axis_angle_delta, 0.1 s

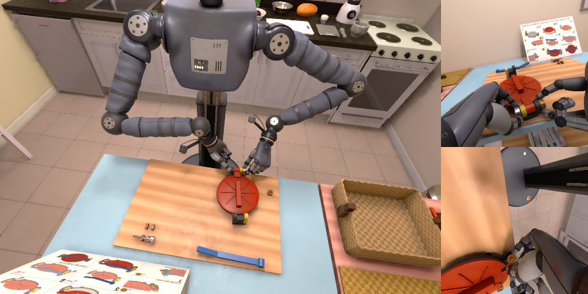R 325 100 42, 56 67 -48, -63 -3 -78, 11, tips 15 28 124, 15 65 125, 7 44 72, -10 40 65, -21 39 58. L 327 173 46, 22 -49 -85, -97 -5 -22, 9, tips 15 -29 124, 15 -64 126, 6 -43 72, -10 -40 64, -21 -38 58. Camera 811 55 770, -64 1 -77, -5 100 5

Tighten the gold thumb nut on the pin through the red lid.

right position: 0.0 0.0 0.1; rotation: 0.06 -1.00 0.00 14.6; gripper: 0.0; thumb: 0.2 1.4 -0.4; index: 0.2 -1.3 -0.4; middle: 0.0 0.0 -0.3; ring: 0.0 0.0 -0.3; little: 0.0 0.0 -0.2
left position: -0.1 0.0 0.1; rotation: -0.06 1.00 0.00 11.4; gripper: 0.0; thumb: 0.1 -0.7 -0.1; index: 0.1 0.5 -0.1; middle: 0.0 -0.1 0.1; ring: 0.0 0.0 0.2; little: 0.0 0.0 0.2
